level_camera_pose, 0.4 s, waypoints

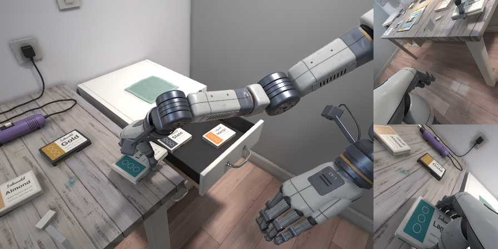R -122 431 387, -2 100 3, -82 -4 58, 80, tips 14 -2 125, 21 93 126, 4 93 126, -13 93 122, -28 103 103. L 199 404 218, 0 100 0, 97 0 24, 96, tips 15 12 123, 21 -106 124, 4 -106 125, -13 -107 122, -28 -104 102. Camera 640, 0 63 77, 100 0 0
R469608347498600503418496558080t500500500i500500500m500500500r500500500l500500500 L550601305500600500597500524096t500500500i500500500m500500500r500500500l500500500

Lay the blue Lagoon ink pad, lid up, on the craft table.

R464615340497600502418496557065t499521501i500489501m500493500r500497500
